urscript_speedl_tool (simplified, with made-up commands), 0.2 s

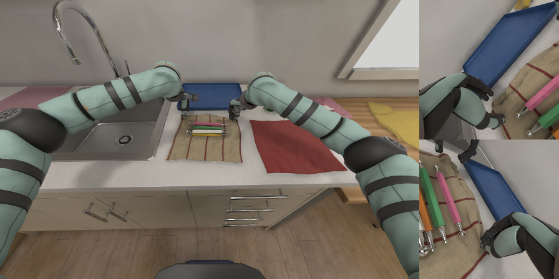R 100 368 456, 0 100 0, -38 0 92, 0, tips 13 39 103, 18 46 105, 3 43 104. L -99 344 469, 0 100 -1, -6 -1 -100, 38, tips 13 -15 104, 17 -65 105, 3 -65 105. Base. Head 0 35. Camera 1294, 0 73 68, 100 0 0

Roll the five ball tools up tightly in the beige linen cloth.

right: speedl(in_tool([0.000, 0.000, 0.000, 0.00, 0.00, 0.00]), a=5)
right: rq_move(255)
right: set_thumb([0.000, 0.000, 0.000])
right: set_index([0.000, 0.000, 0.000])
right: set_middle([0.000, 0.000, 0.000])
left: speedl(in_tool([-0.007, -0.031, 0.040, 0.00, 0.00, 0.00]), a=5)
left: rq_move(169)
left: set_thumb([-0.001, -0.028, -0.005])
left: set_index([0.000, 0.017, -0.002])
left: set_middle([0.000, 0.007, -0.003])
set_base([0.000, 0.000, 0.00])
set_head([0.00, 0.00])
